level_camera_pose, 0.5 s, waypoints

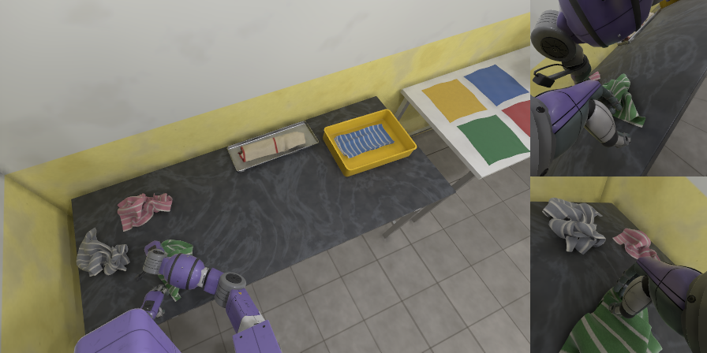R -458 1254 298, 5 100 -6, -59 8 80, 23, tips 15 28 124, 21 67 126, 4 66 126, -13 67 121. L -393 1216 118, 1 100 9, -4 9 -100, 50, tips 15 -14 124, 21 -79 125, 4 -79 125, -12 -80 122. Base. Camera 1308, 0 87 49, 100 0 0
R385813324505600494441508580023t500500500i500500500m500500500r500500500 L402804279501600509496509400050t500500500i500500500m500500500r500500500 B500500500

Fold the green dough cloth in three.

R385818324506599491444511582023 L403806278501600509496509401050
